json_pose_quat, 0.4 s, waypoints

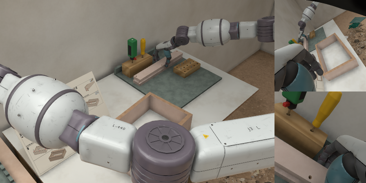R 862 -491 48, 0 0 -100, 98 -21 0, 47, tips 21 24 153, 34 92 154, 9 92 154. L 749 474 407, 0 0 -100, 8 100 0, 51, tips 21 -22 153, 30 -93 155, 6 -93 155. Base. Camera 189 902 1078, 40 -66 -63, -85 -52 0
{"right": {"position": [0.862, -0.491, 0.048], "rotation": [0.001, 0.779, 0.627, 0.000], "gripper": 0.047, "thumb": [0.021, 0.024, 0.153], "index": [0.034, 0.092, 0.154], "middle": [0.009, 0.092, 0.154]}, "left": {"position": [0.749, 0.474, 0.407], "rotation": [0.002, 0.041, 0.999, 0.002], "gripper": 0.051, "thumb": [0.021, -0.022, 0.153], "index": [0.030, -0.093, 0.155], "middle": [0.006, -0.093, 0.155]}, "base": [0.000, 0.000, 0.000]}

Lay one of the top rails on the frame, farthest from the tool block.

{"right": {"position": [0.863, -0.491, 0.058], "gripper": 0.033, "thumb": [0.025, 0.065, 0.140], "index": [0.031, 0.070, 0.149], "middle": [0.008, 0.071, 0.147]}, "left": {"middle": [0.005, -0.093, 0.155]}}
